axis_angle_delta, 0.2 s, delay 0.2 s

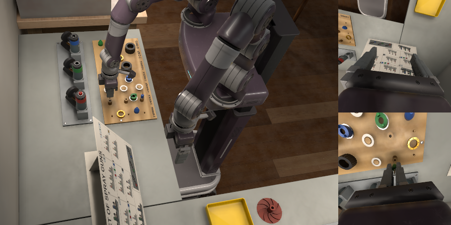R 425 -63 79, 0 0 -100, 0 100 0, 12. L 283 365 357, 0 0 -100, 0 100 0, 94. Base. Camera 563 840 1315, -25 -51 -82, -96 22 15

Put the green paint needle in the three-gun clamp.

right position: 2.9 -2.9 8.1; gripper: 0.8
left position: 0.0 0.0 0.0
base: 0.0 0.0 0.0
